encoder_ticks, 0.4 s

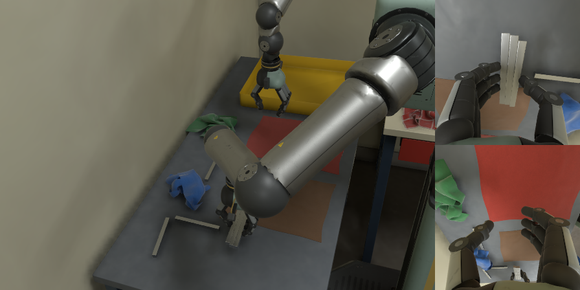R joints 98 37 -124 115 -60 -6 -15, 440 -188 158, 0 1 -100, -100 0 0, 49, tips 0 -34 145, 23 32 146, 0 33 146, -23 33 146. L joints 51 50 -82 106 -74 -29 -37, 409 246 53, 1 0 -100, 100 5 1, 31, tips 0 29 145, 23 -19 146, 0 -19 146, -23 -19 146. Torso joints 872. Base. Camera 96 1051 998, 32 -72 -61, -93 -35 -7
3165,2470,633,3360,1366,1979,1872,49,0,-34,145,23,32,146,0,33,146,-23,33,146,2633,2621,1120,3258,1207,1713,1627,31,0,29,145,23,-19,146,0,-19,146,-23,-19,146,872,0,0,2048

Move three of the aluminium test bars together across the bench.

3165,2470,633,3360,1366,1979,1872,49,0,-34,145,23,33,146,0,33,146,-23,33,146,2729,2509,985,3268,1215,1717,1766,16,0,13,140,23,-11,144,0,-11,144,-23,-11,144,871,0,0,2048
